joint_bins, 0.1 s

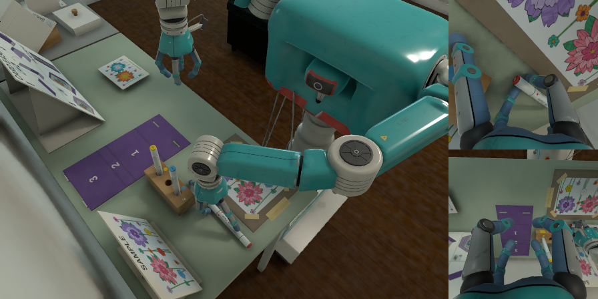R joints 103 76 -74 115 112 -93 17, 409 -260 238, 1 0 -100, 71 71 1, 44, tips 0 -29 123, 28 0 123, 0 28 123, -29 0 123. L joints 89 10 -79 52 -95 86 -122, 528 -4 13, 0 9 -100, -100 4 1, 20, tips 0 16 124, 95 0 110, 0 -18 123, -94 0 111. Torso joints 329. Base. Camera 766 254 740, -43 -41 -80, -72 70 3

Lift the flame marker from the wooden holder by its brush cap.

128 128 128 128 128 128 128 89 128 128 128 128 128 128 128 128 128 128 128 128 128 128 128 128 128 128 128 0 128 127 128 128 128 128 128 129 128 128 128 128 128 128 128 128
